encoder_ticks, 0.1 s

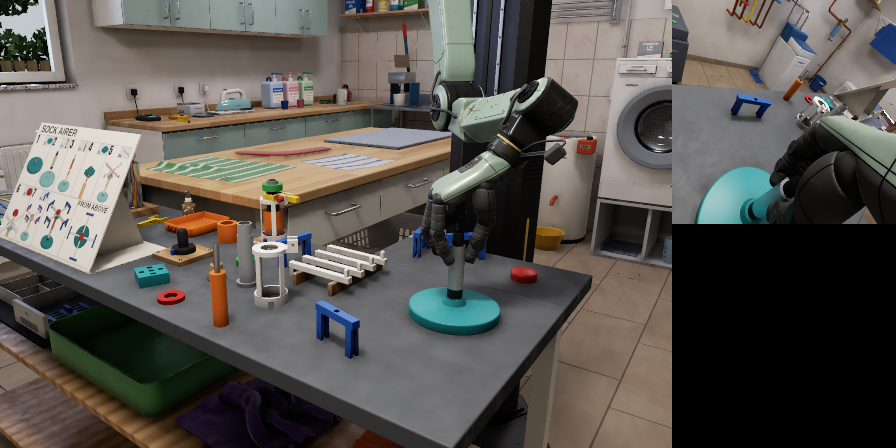R joints -72 12 88 -38 -107 95, 341 395 110, 0 1 -100, 85 -53 0, 15, tips 19 37 149, 31 71 150, 7 72 150, -14 52 67. Torso joints 787. Base. Camera 906 1022 402, -46 -84 -28, -88 48 0
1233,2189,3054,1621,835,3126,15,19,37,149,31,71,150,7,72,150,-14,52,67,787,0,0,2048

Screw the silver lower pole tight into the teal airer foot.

1236,2221,3009,1631,784,3214,2,19,39,148,31,71,149,7,71,150,-14,52,67,787,0,0,2048
